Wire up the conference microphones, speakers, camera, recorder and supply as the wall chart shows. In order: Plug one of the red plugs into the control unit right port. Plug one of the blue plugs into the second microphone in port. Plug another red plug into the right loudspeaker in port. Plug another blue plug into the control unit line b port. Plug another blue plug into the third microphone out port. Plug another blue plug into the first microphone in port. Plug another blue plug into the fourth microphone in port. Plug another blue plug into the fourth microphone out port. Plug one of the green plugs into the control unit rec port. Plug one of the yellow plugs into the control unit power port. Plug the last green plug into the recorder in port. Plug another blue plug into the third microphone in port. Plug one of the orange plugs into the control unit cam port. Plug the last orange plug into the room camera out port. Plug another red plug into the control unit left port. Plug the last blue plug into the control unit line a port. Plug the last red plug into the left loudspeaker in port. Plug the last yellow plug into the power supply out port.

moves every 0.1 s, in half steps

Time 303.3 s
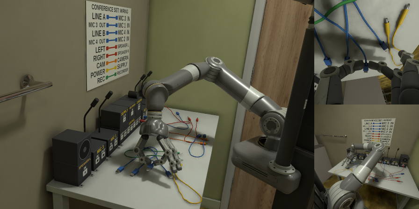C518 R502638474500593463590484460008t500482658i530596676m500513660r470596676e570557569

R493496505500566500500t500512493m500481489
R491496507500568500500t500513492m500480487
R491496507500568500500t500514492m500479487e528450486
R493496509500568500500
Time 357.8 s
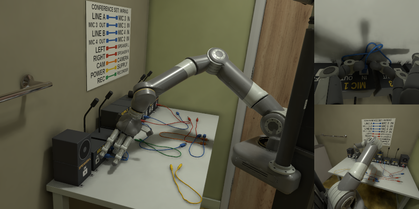C518 R465642506465594499477490403013t500482656i530623658m500518660r470624657e568547557

R504490503t500494503
R506484501r500501500
R510478499500500498500
R518470499500504498500t500501500
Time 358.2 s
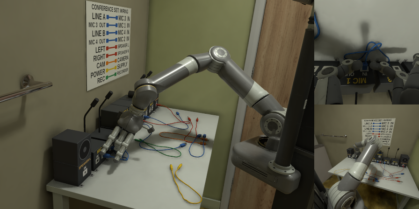C518 R466638506465594499477490403018t500477659i530624657m500518660r470626656e570544557

R527464498500508498500t500503499
R536464499500518498500e527468494
R548468503500528498500e532462491
R562476507501538496500e535456483
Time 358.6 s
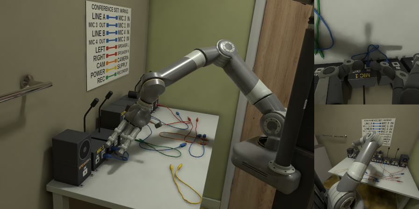C518 R476631506466594505461491409015t500480658i530624657m500518660r470625657e576537556

R571482511501546494500
R575488513499554492500
R581494514497558491500
R582496516497560491500
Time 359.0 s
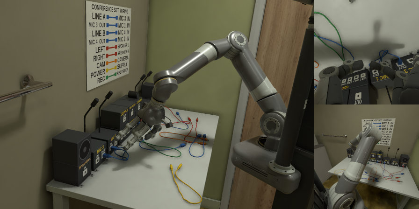C518 R494629509475596516426492433015t500480658i530624657m500518660r470625657e585526550

R582496516497560491500e533470481
R581496516497560491500e534474487
R581496516495560491500e536474487
R582494516495560493500e543474486
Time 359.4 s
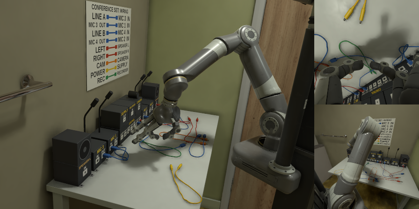C518 R512628513489597521404495474015t500480658i530624657m500518660r470625657e594520547

R581496516495560493500e546476489
R577500515495556495500e544478490
R569502514495550495500
R557508513495542495500
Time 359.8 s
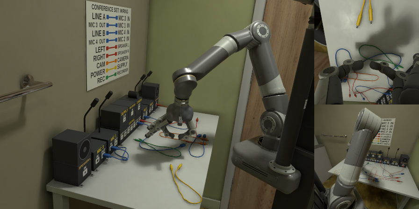C518 R529628516500598520401497515015t500480658i530624657m500518660r470625657e604514544

R543514508494532497500
R528514504496520497500
R516512502498512498500
R506510501
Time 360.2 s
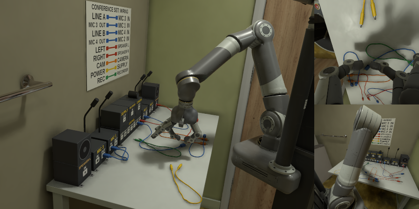C518 R534631517504598517404499529015t500480658i530624657m500518660r470625657e608513543

R502506500
hold
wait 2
R500502500
R500508502500498500500
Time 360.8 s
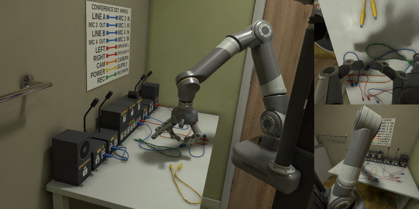C518 R534632517504598517404499529015t500480658i530624657m500518660r470625657e607513543

R500518502500496500500
R500528500500494502500
R498538498500492502500
R498542500500492502500
